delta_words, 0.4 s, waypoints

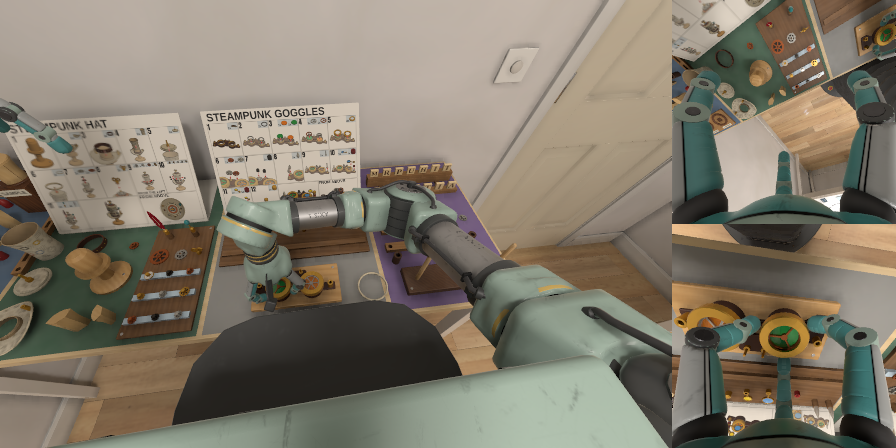R -134 536 235, 0 100 0, -96 0 27, 61, tips 0 -38 146, 33 19 146, -33 19 146. L -472 203 288, 0 100 0, 99 0 14, 142, tips 0 82 147, 71 -41 147, -71 -41 147. Base. Head -8 52. Camera 1387, 0 79 61, 100 0 0

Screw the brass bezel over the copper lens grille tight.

R up 12 ccw 23 open 2t500500500i501501500m499500500 L right 1 tipaway 0 B500499500
